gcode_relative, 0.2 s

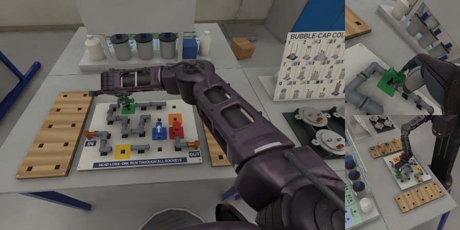R 625 24 62, 0 0 -100, 97 -24 0, 19, tips 12 17 104, 13 59 105, 5 37 58, -8 34 52, -18 34 47. Base. Head -18 53. Camera 123 -25 558, 58 -19 -80, -31 -95 0

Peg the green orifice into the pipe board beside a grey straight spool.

G91 G1 X-0.3 Y0.1 Z-0.6 A0.1 B0.1 C-0.4 S3.9
